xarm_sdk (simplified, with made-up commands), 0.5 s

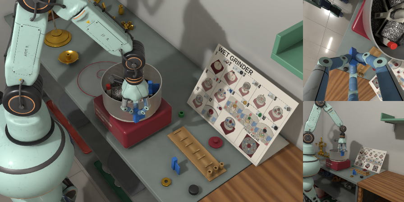R 302 -176 261, 1 0 -100, 100 -6 1, 12, tips 0 -13 145, 13 7 146, -13 7 146. Base. Camera -258 -1009 1365, 41 55 -73, 80 -60 0
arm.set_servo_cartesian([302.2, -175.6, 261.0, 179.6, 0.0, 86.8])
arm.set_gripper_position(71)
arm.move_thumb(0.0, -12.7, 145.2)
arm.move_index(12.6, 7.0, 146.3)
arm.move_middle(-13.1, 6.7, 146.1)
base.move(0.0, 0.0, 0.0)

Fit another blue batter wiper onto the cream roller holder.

arm.set_servo_cartesian([279.5, -130.3, 318.9, 180.1, -0.3, 108.9])
arm.set_gripper_position(1)
arm.move_thumb(0.0, 4.8, 134.6)
arm.move_index(-14.4, -7.0, 127.3)
arm.move_middle(13.8, -5.4, 127.1)
